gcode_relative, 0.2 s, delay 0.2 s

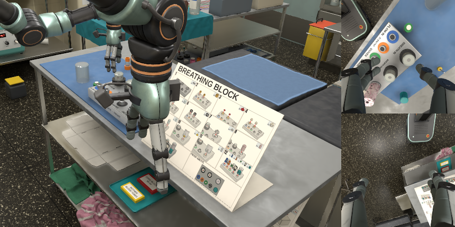R 410 -384 364, 0 0 -100, 0 100 0, 126, tips 0 -75 146, 12 74 147, -12 74 147. L 539 483 157, 0 0 -100, 50 87 0, 77, tips 0 48 146, 12 -46 146, -12 -47 147. Base. Camera 259 -850 736, 32 80 -51, 94 -34 6

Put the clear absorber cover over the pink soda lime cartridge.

T2 G91 G1 X-21.8 Y40.4 Z-1.4 A0.0 B0.0 C0.0 S77.5
